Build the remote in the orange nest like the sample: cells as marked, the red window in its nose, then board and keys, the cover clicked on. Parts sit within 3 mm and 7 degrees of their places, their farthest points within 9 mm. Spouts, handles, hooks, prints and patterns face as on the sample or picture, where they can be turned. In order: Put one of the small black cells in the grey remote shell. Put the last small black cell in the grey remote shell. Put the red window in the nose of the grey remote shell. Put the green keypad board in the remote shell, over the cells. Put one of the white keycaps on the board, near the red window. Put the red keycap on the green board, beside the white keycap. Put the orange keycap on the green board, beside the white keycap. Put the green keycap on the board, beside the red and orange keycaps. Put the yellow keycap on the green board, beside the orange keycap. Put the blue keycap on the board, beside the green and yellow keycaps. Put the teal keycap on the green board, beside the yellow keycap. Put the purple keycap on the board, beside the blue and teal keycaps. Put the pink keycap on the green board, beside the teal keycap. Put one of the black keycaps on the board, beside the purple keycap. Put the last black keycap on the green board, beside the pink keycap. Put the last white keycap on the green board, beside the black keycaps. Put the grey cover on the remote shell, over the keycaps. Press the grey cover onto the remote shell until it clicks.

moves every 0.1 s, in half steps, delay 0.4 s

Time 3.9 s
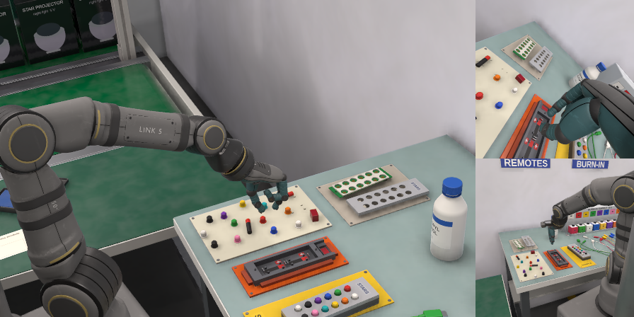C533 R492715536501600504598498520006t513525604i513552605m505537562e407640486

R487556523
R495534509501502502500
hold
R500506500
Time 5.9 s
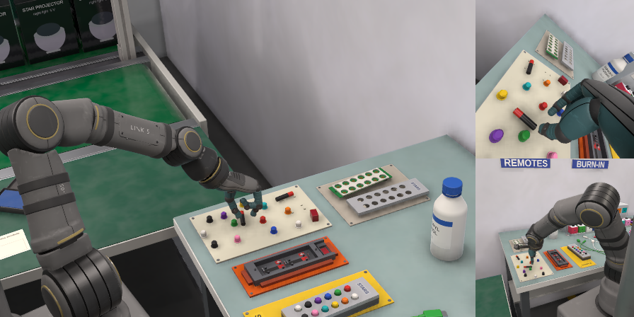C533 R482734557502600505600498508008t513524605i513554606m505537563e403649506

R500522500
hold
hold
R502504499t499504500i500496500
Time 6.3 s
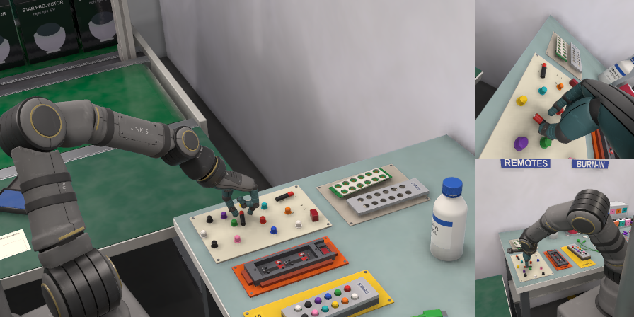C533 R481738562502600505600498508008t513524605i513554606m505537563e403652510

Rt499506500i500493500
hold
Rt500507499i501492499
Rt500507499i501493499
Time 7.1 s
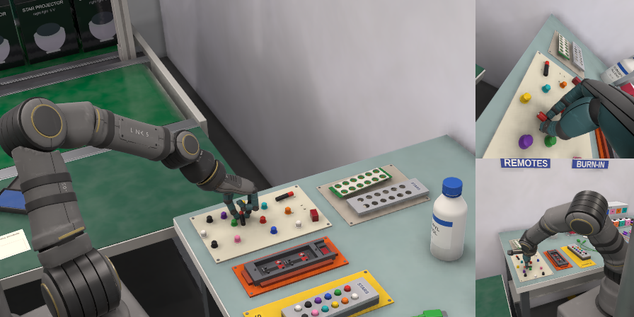C533 R480739562501600506600498508001t513528605i513547606m505537563e403652511

Rm500500497
hold
hold
R502490499m500500497
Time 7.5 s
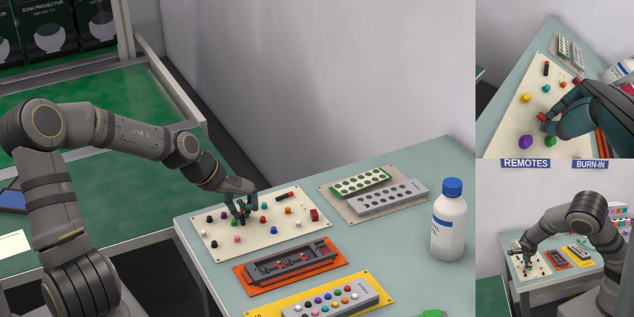C533 R481739562501600506600498508000t513528605i514546606m505537559e403652511

R503474498
R505452491500508500500
R510438480500518500500
R514448466500530500500
R520468454500540500500
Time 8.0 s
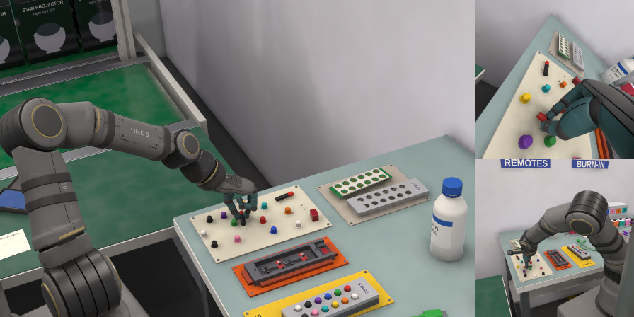C533 R481738562501600505600498508000t512529605i514546606m505537556e403652510

R523486444500548500500e489510509
R524494443500552500500t502509498m500501499e492514516
R525498440500554500500
R525500440500554500500
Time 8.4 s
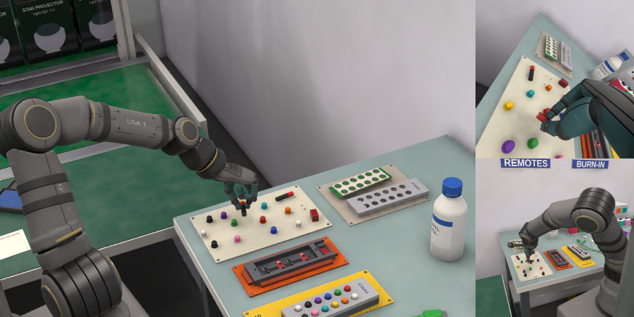C533 R482730557502600505600498495000t512529605i514546606m505537555e401650507

R525500440498552501500
R525500440498552501500
R526500442498552501500
R526500442500552500500
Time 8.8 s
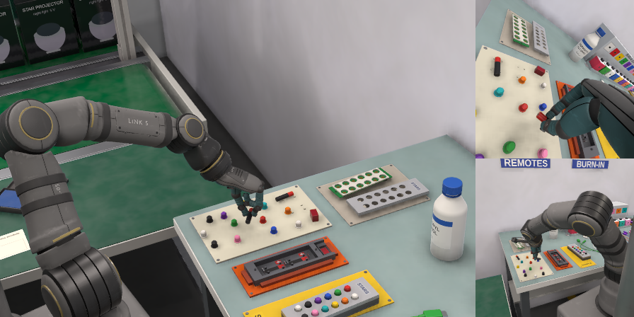C533 R486730548504600505594498467000t513529605i514546606m505538554e400653510

R525500440500552500500
R525500440500552500500
R525498440499554498500
R525500440500554500500
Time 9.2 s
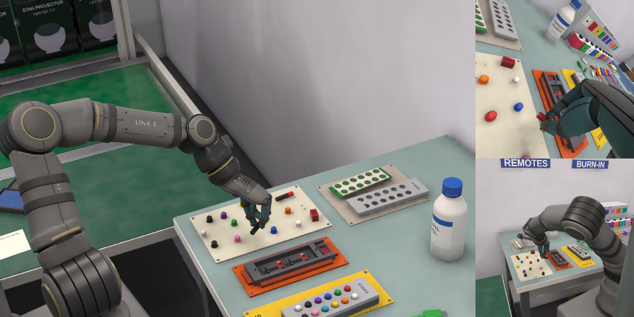C533 R490730539504600503581499442000t513529605i514546606m505538554e401656514

R525502440500552500500
R524508443500550500500
R520518454498540501500
R514526469498528501500
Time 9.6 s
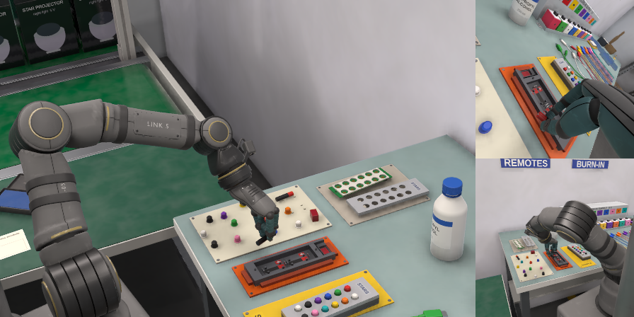C533 R493730530505600502561498421000t513529605i514546606m505538554e404659519

R509522483500516500500e519508511
hold
hold
hold
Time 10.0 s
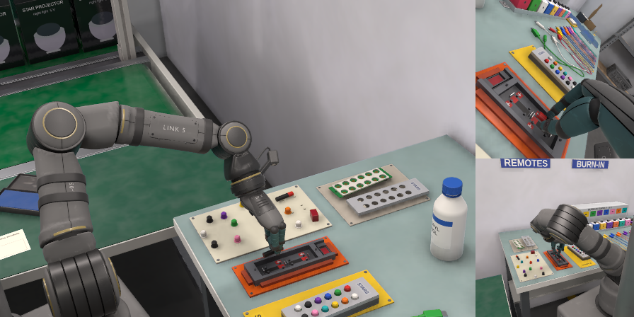C533 R496732522505600500541498409000t513529605i514546606m505538554e409662523

hold
R499506498
R496512498498502501500
R493518498
R496520498
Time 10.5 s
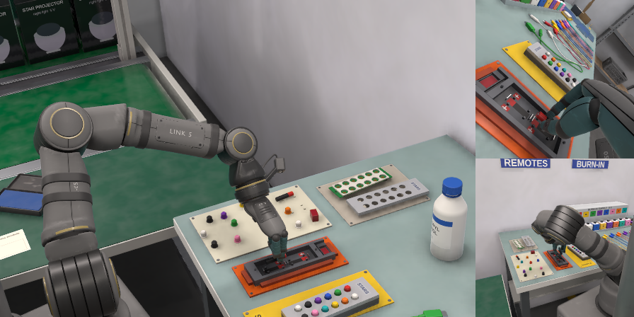C533 R497734521506600501538498407000t513529605i514546606m505538554e411662523

R499520498
R502518499t501507498i501494498
Rt500502499i500498499
Rt500499500i500501500
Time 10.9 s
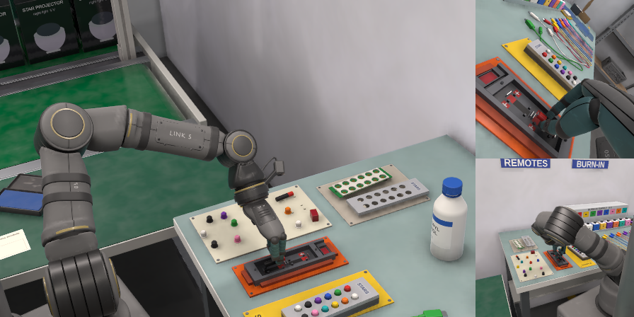C533 R496736521505600500537498407000t513529605i514546606m505538554e410663524

Rt500499500i500501500
Rt500498500i500502500
Rt500498500i500502500
Rt500495500i499506500m500500501
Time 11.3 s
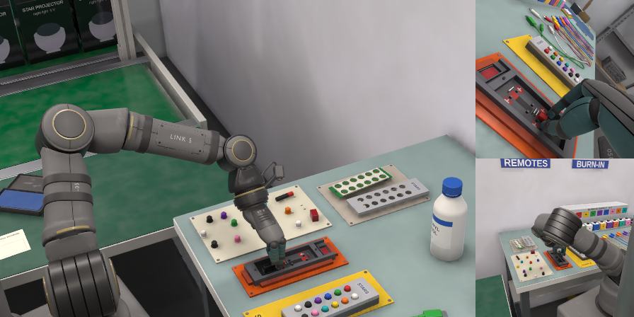C533 R496738521505600500537498407002t513528605i513547606m505538554e411664525

Ri499505500m500499504
Rt500496500m500500503
Rt500496500i499504500m500499505
Ri499505500m500499504
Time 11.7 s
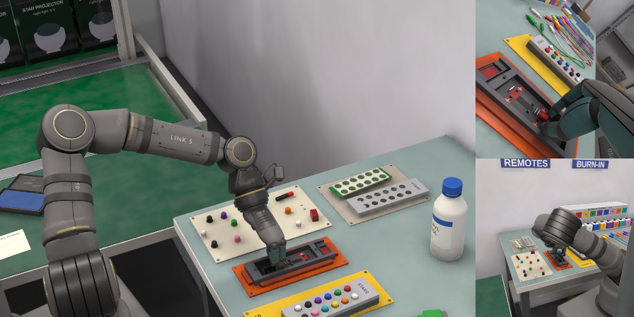C533 R496738521505600500537498407005t513526605i513550606m505538555e411664525

Rt500495500
Ri499506501m500500502
Ri499507501
Rt500499501i500503501
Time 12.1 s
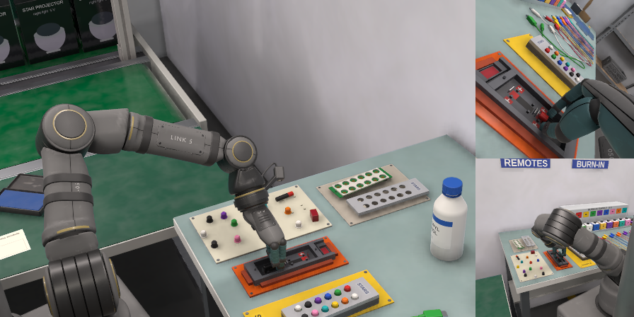C533 R496738521505600500537498407004t513527604i513550604m505537560e411664525

Rt500504500i500498500m500500499
Rt500505499i500497499m500500497
Rt501506498i501495498
R502494499t500497501i500504501m500500502
R500490497t500496501i499505502m500500502
R502488499t500495501i499506502
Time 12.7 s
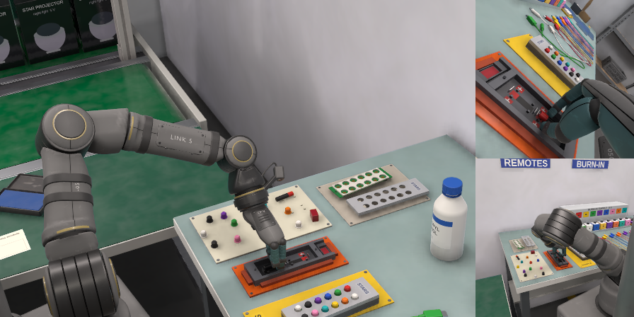C533 R496738521505600500537498407002t513529604i513549604m506537561e411664525

Rt500498501i500502501m500500501
R502496499
hold
R502500499i499500500
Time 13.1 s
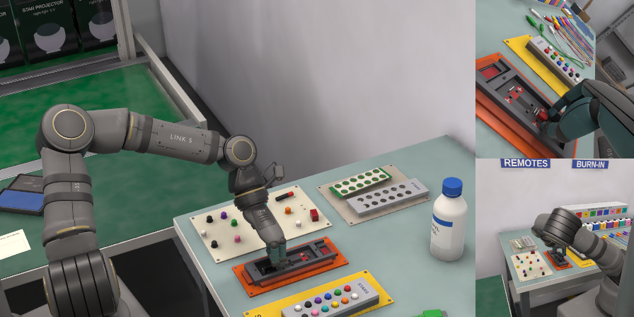C533 R496737521505600500537498407006t513526604i513553605m506537562e410664524

Rt500505500i500495500
R496498498t500507500i500494500
R493498498i501494500
R493508498t500505499i501493499
R496516495i501496499
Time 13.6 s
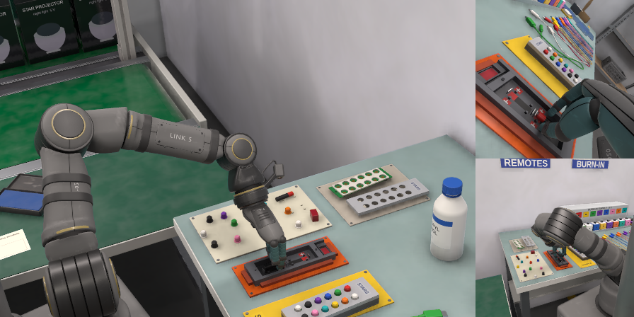C533 R496737521505600500537498407005t513526605i513552606m506536562e410664524

R498518497t501513495i502487495m500500498
Rt502521491i504480490m500500497
R500510500501500502500t502525488i504476487
Rm500500497
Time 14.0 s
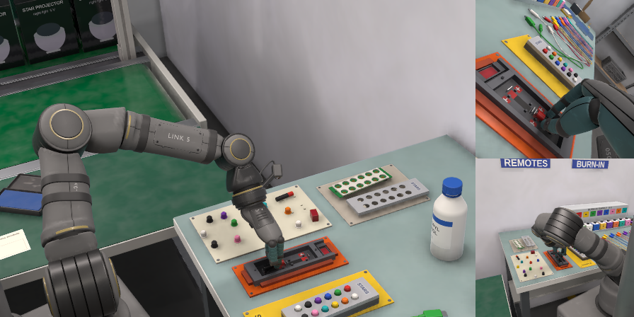C533 R495737521506600500537498407000t513531605i514547606m506536562e410664524

Rt502524489i505477488m500500497
hold
R502510499m500500497
R500512500
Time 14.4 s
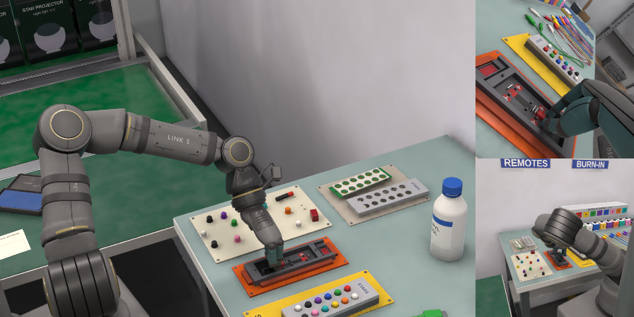C533 R495738521505600500537498407000t514532604i514546605m506537559e410664524

R500516500
Rm500500498
hold
hold
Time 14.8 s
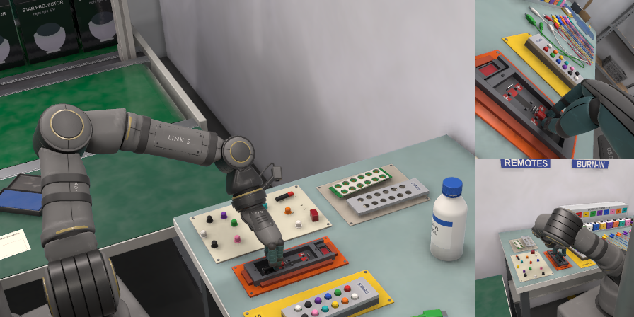C533 R495738521505600500537498407000t513532604i514546605m506537555e410664524

R502502499t501516494i503484493
R500488500t500504499i500496499
R502462509500500500500t500499500i500501500m500500501
R503440523500498497500t500499500i500501500
R506442556504496492500t500497500i500503500
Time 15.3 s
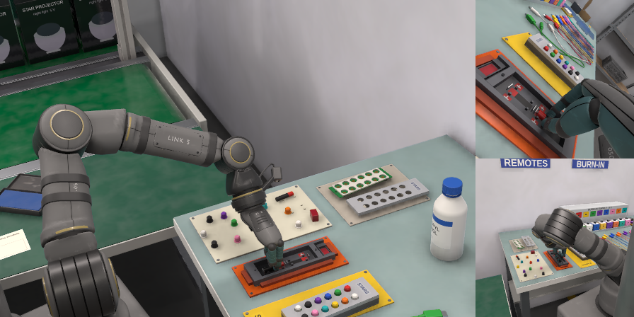C533 R495738521505600500537498407000t513532604i514547605m506537554e410664524

R509464589506494488500t500493500i499507500m500501503
R510484617506492485500m500500504
R511496628508492484500m500500503
R509500632508490484500
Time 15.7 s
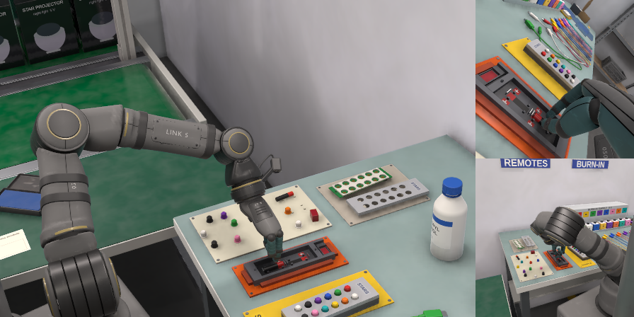C533 R495731524507600501538498407000t513531604i514547605m506537555e409662523

R510502634509490483500m499500502
R510502634509490483500e526544528
R511502631509492483500
R512504623509492485500m500500502
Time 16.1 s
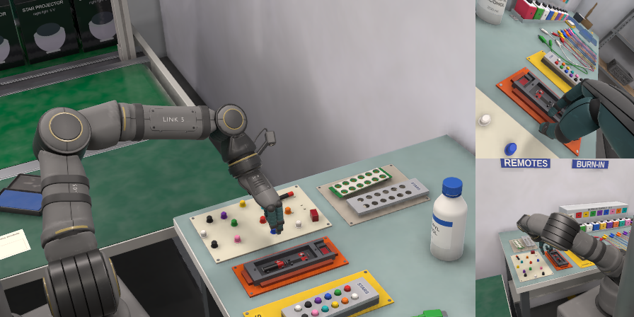C533 R497729546516599505542498409007t513525604i513553605m506537558e409668527

R509510609507492487500
R507518578507494489500
R504524548m500500501
R502520522m500500501
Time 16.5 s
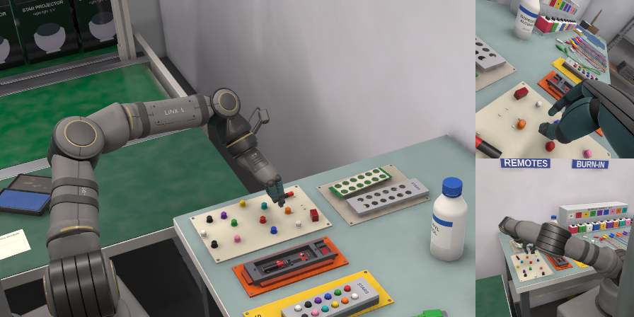C533 R499730565524597510545498411007t513525604i513554605m505537560e414676532

hold
hold
hold
hold
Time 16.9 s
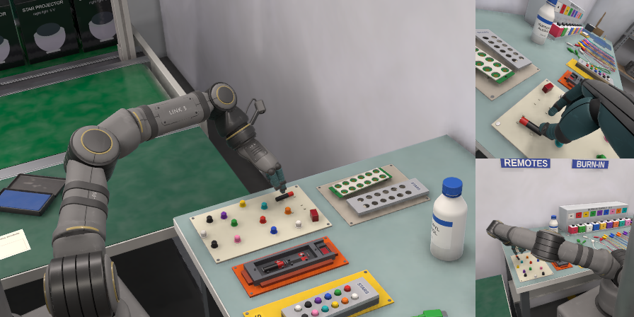C533 R500733575528595513547498412007t513525604i513554605m505537562e418682534

R506504501
R511510504
R515522506
R515530506
R511532504
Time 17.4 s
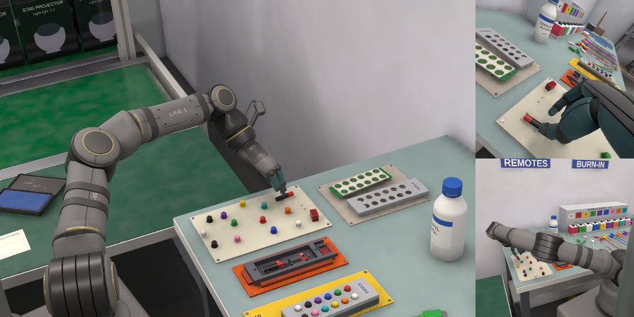C533 R500733575528595513548498412007t513525604i513554605m505537562e418682534

R507526502
R503516500
hold
Rt499500500
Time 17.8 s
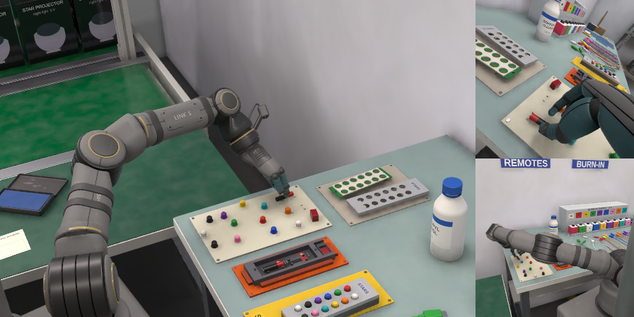C533 R502737576528595513547498412007t513525604i513554605m505537562e420685535

R502502499t499502500i500497500
Rt499504500i500495500
hold
Rt500505500i501495500
Rt500505500i501495500
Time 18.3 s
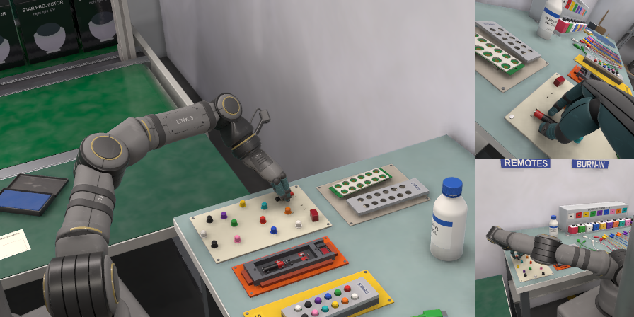C533 R502739577528595513548498412007t513525604i513554605m505537562e421686536

Rt499505500i500495500
Rt499502499i500497499
Rt500506497i501493497m500500498
Rt500507497m500500497
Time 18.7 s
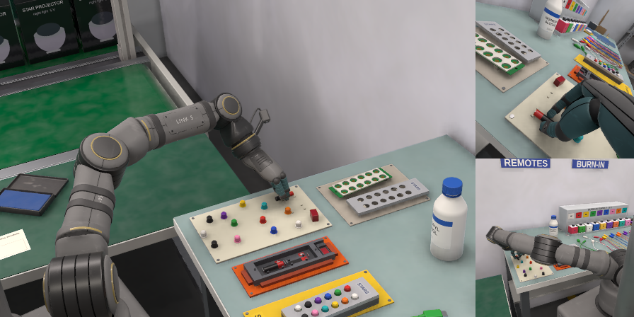C533 R502739577528595513548498412002t514528605i513548606m505537562e421686536

Rt500509498i501492498
Rt500508498i501493498m500500497
hold
hold
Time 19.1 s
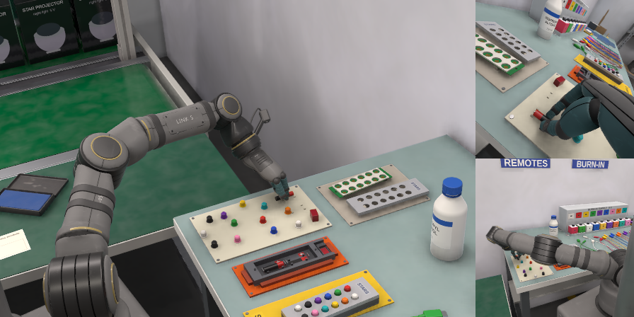C533 R502739577528595513548498412000t514529604i514546605m505537561e421686536

R502488499m500500497
R502474496
R504450479t500507498i501494498
R506436455500502500500t500505499i501495499
R507446418500506500500m500500501
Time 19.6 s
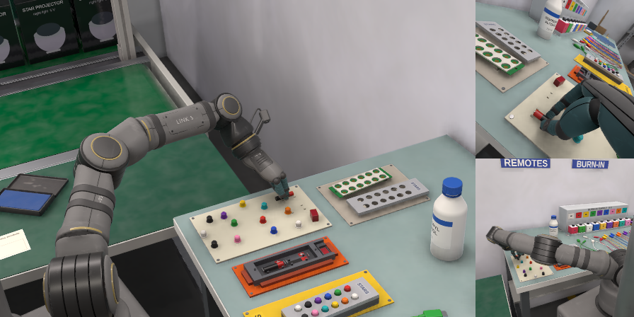C533 R502739577528595513548498412000t514530605i514546606m505537558e421686536

R510468386500508500500i501495498e452438474
R510488363500510500500
R510496353500510500500
R510500350500510500500
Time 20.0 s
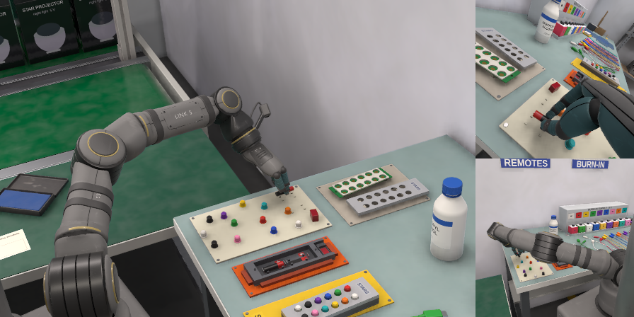C533 R502732573528595513547498412000t513530605i514547606m505537555e418680534

R510502350498510501500t501506498
R510504356498508501500t501507498i501494498
R509508369498508501500i501493498
R508518403t501508498m500500499
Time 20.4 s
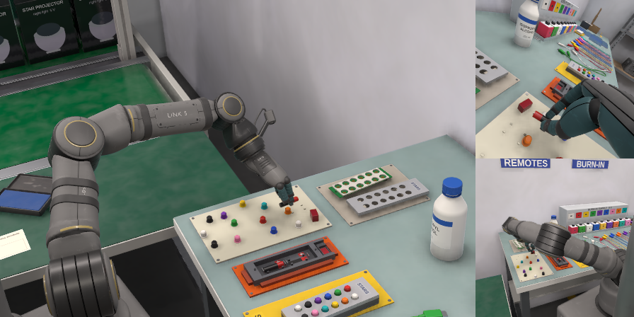C533 R504729553529595512543499410000t513529605i514546606m505537556e410671529

R505526438t501507498
R504522469500504500500t501505499i500495499
R503514488500502500500i500495498
Rm500500501
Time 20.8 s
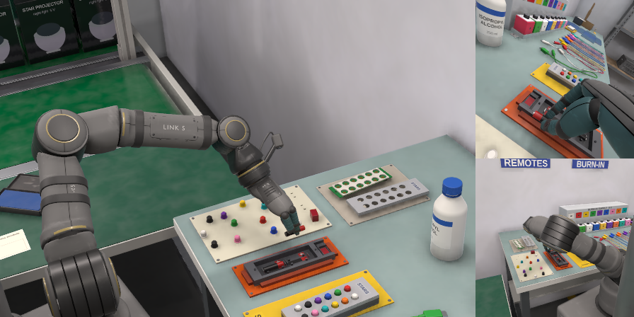C533 R505730531529595511539499408000t513530605i514546606m505537556e407666525

Ri501495498
R502500499
hold
hold
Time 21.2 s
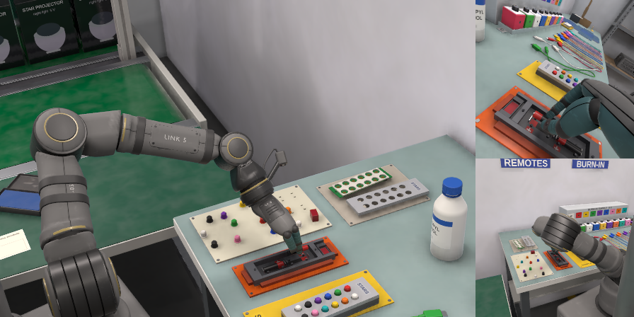C533 R506733525529595510537499407000t513530605i513546606m505537556e407666526

R500506497
R499514498
R499520498
R500522497498502501500
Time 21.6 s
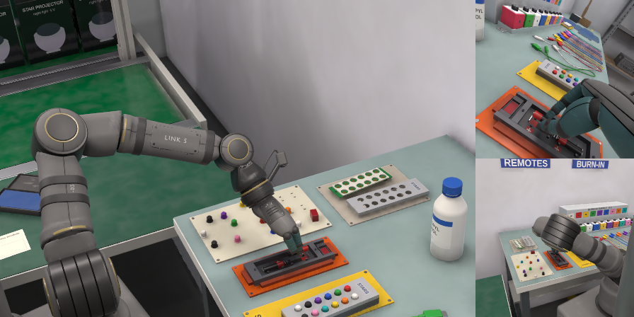C533 R506733525529595510537499407000t513530605i514546606m505537557e407667526

R502520499
R502518499t501504499i500497499
R502512499501500502500t500501500i500499500
Rt500499500i500501500
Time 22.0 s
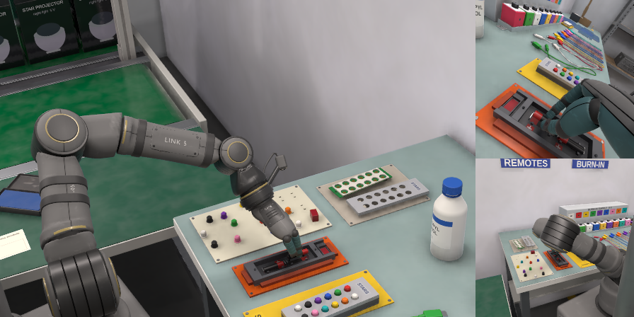C533 R506736525529595510537498407000t513530605i514546606m505537557e407668526

R502508499t500499500i500501500
Rt500498500i500501500
Rt500498500i500502500
Rt499495499i499505499m500500501
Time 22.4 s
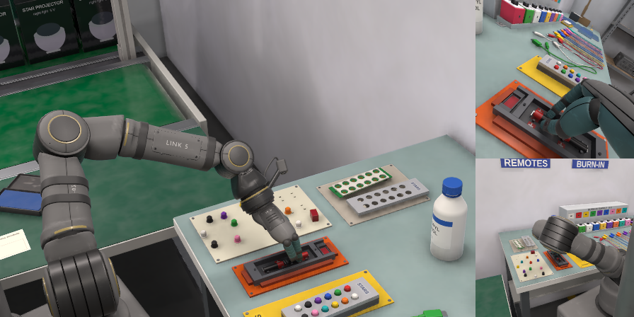C533 R506738525529595510537498407001t513529605i513548606m505537557e408668527

Rm500500502
hold
Ri499505501m500500502
Rt499496501m500500502
Rt499499501i499503501m500499504
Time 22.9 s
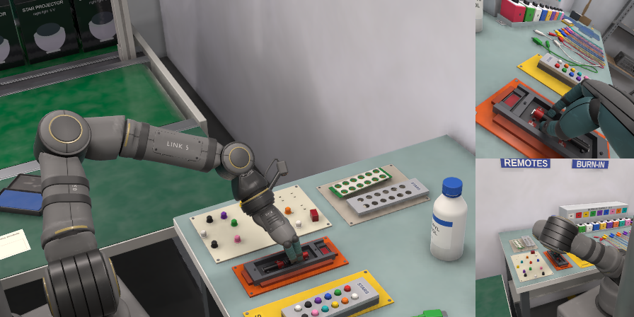C533 R506738525528595510537499407004t513527604i513549605m505537557e408668527

Rt500503499i500498499m500500501
Rt500505499i501496499m500500498
Rt500504499i500497499m500500497
Rt499497501i499505501m500500502
Rt499496502i499506502m500499503
Rt499496502i499506502
Rt499496501i499506502m500500501
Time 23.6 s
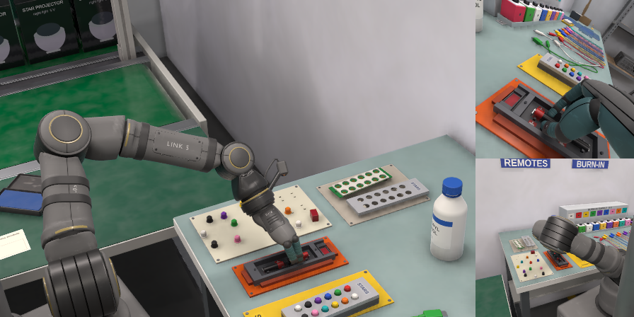C533 R506738525528595510537499407002t513529604i513549604m505537559e408668527

Ri499506501
hold
Rt499495501i499506501
Rt499495500i499507501
Rt499494500
Ri499508501
hold
R502500499t499493501i499509501
R502496499t499493502
R502490499t499492502
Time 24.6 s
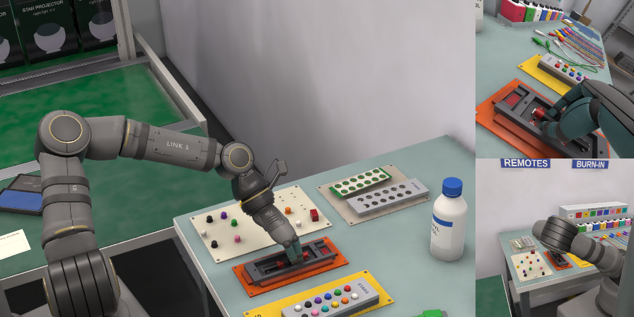C533 R505738525528595510537499407003t513528603i513551605m505536562e408668527

R502484499i498509502
R502484499i498509502
R503486500
R506492501
hold
Ri499507501
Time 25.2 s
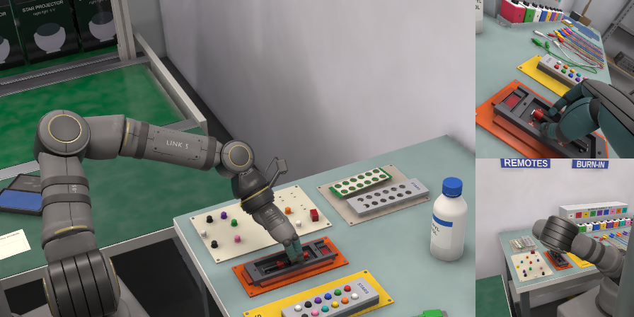C533 R505737525528595510537499407006t512526604i513553605m505536562e408668527

R502498499
Rt500498501i500499500
Rt500503501i500495500
Rt501504500i501494500
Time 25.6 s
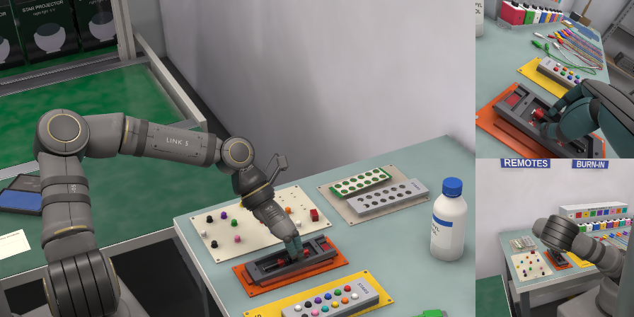C533 R506736525528595510537499407006t512526604i513554606m505536562e408667526

R502500499t501507500i501493500
Rt500507499i501493499
Rt500506500i501494499
Rt500505498i501494498
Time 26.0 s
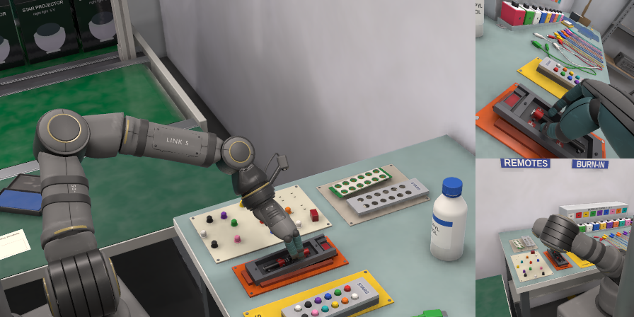C533 R506735525528595510537499407005t512527605i513551606m505536562e408667526

Rt501507497i502492497m500500499
Rt501509497i502491497m500500498
hold
Ri500493498m500500498
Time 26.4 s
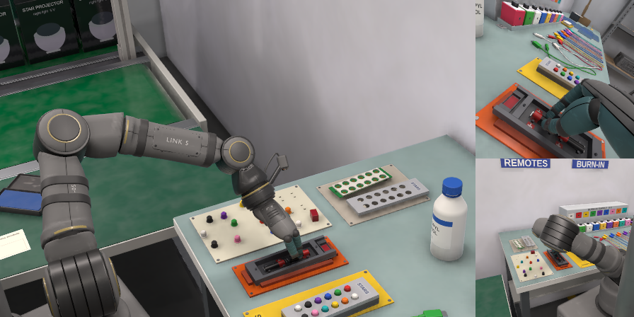C533 R506735525528595510537499407000t513532605i514546606m505536562e408667526

R502508499i500492497m500500498
R502512499t501508497i501491497m500500498e503500500
R502516499t501510496i502490496m500500498e504500502
R500520500t501511496i502489496e505504504
R502524499t501512496i502488495m500500498e504506505
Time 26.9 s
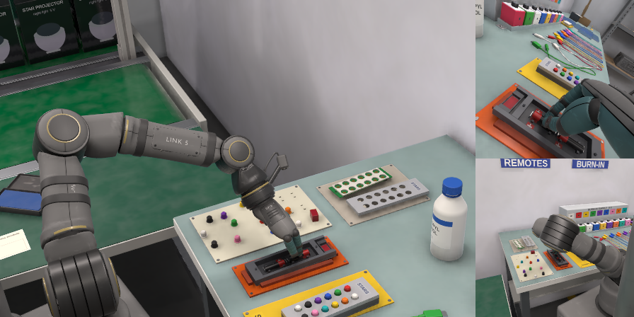C533 R506735525529595510537499407000t513534604i514543605m505536559e408667526

R502524499t501513495i502487494
R503522500t500514494i500486493
Rt500515494i499485493m500501499
Rt501516493
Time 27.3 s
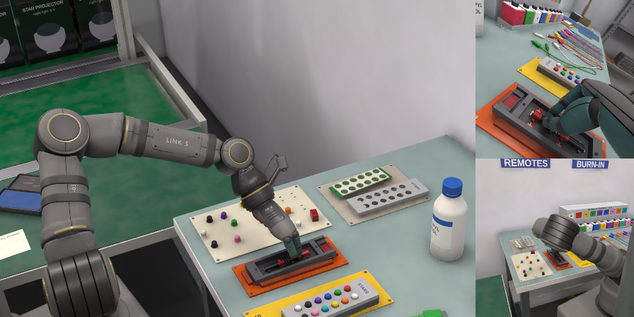C533 R506736525529595510537499407000t514534604i516542605m506536558e408667526

Rt501517493i502483492m500501499
Rt501518492i502482491m500500499
Rt501519492i503481491
Rt502520491i504480490m500500499
R500524500t502521490i504479489m500500499
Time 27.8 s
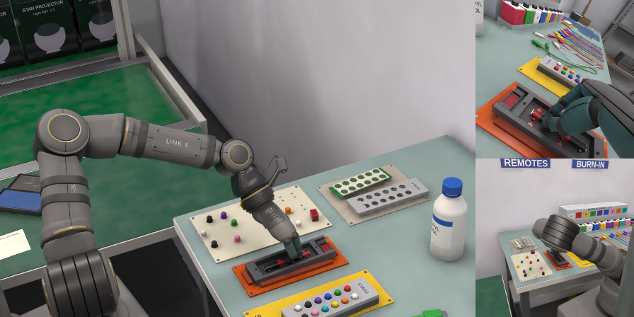C533 R506736525529595510537499407000t513535604i514542605m506537555e408667526

R500528500
Rt502523489i504478488m500500498
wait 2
R500530500
R500534500
hold
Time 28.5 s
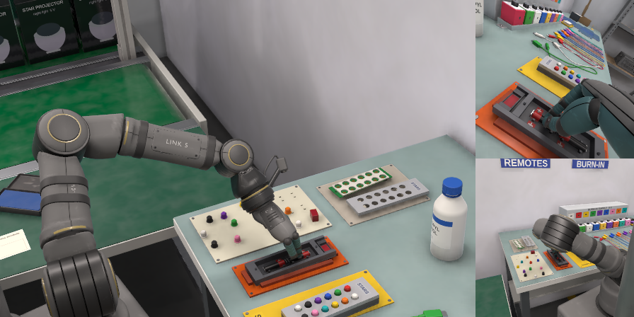C533 R506737525530595511537499407000t514535604i515541605m506537553e408667527

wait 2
R501526502
R501518502
R501512502
R500506500
R500504500
R497506500
R496506498
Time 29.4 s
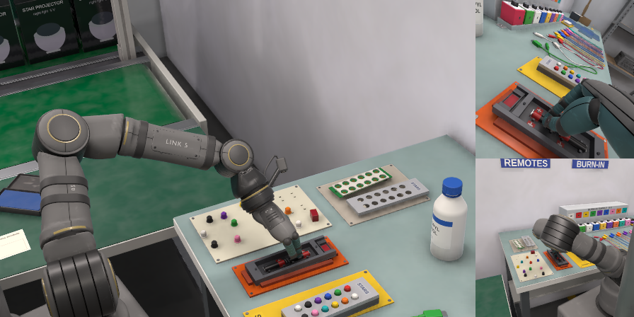C533 R506736525529595510537499407000t514535604i515541605m506537553e408667526

R495508496
R495508496
Rt504520491i503480489
Rt504514494i502485493
